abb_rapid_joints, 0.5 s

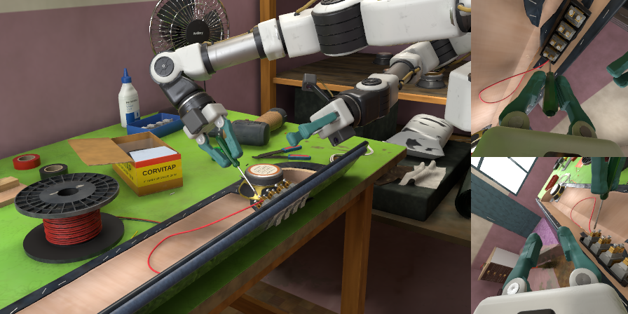R joints 18 116 73 105 -29 -15 -53, 353 276 169, 21 97 -13, 78 -25 -58, 22. L joints -5 96 -73 39 -125 -111 72, 466 330 124, -71 2 -70, -68 -29 67, 11. Torso joints 732. Camera -53 956 423, 59 -73 -35, -78 -62 -3
T_ROB_R: MoveAbsJ [18.2,116.1,73.5,105.3,-28.7,-14.9,-53.2], vmax, fine, tool0;
T_ROB_R: g_MoveTo 22.0;
T_ROB_L: MoveAbsJ [-5.4,96.5,-73.0,39.2,-125.2,-111.5,71.7], vmax, fine, tool0;
T_ROB_L: g_MoveTo 11.1;
Set_torso [731.6];

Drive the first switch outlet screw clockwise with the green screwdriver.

T_ROB_L: MoveAbsJ [-6.8,94.5,-69.5,42.9,-128.7,-109.2,35.7], vmax, fine, tool0;
T_ROB_L: g_MoveTo 0.0;
